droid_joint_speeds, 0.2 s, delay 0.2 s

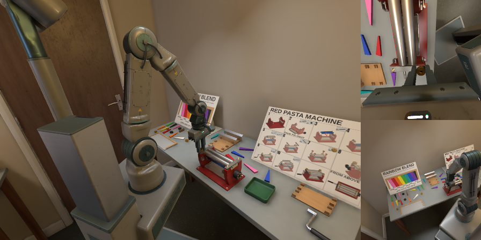R joints 25 8 -10 142 2 30 -99, 303 -168 904, -1 -1 -100, -89 45 1, 23. Torso joints 492. Base. Camera -367 -414 1371, 82 42 -38, 40 -91 -13

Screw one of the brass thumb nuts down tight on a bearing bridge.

[-0.32, 0.01, -0.33, 0.01, 0.07, -0.02, 2.17, 1.00, 0.000, 0.000, 0.000, 0.00]
